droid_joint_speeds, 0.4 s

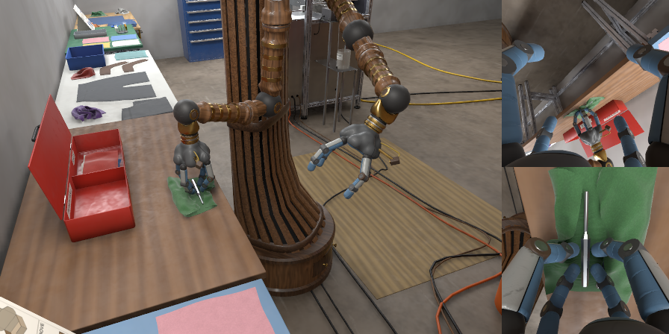R joints 59 -8 48 115 7 -109 72, -65 -621 872, 0 0 -100, -100 -6 0, 32, tips 0 -26 179, 26 0 179, 0 26 179, -26 0 179. L joints -49 60 -34 26 65 -74 -170, 406 -546 990, -44 -39 -81, 70 -72 -2, 160, tips 0 89 179, 90 0 179, 0 -90 179, -90 0 179. Torso joints 530. Base. Camera 643 -1505 1599, -41 76 -51, 89 46 -3

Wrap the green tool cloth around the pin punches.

[0.00, 0.03, 0.02, 0.07, -0.02, -0.09, -0.02, 0.82, 0.000, -0.005, 0.000, 0.005, 0.000, 0.000, 0.000, 0.000, 0.000, -0.004, 0.001, 0.000, 0.00, 0.00, 0.00, 0.00, 0.00, 0.00, 0.00, 0.18, 0.000, 0.000, 0.000, 0.000, 0.000, 0.000, 0.000, 0.000, 0.000, 0.000, 0.000, 0.000, 0.000, 0.000, 0.000, 0.000]
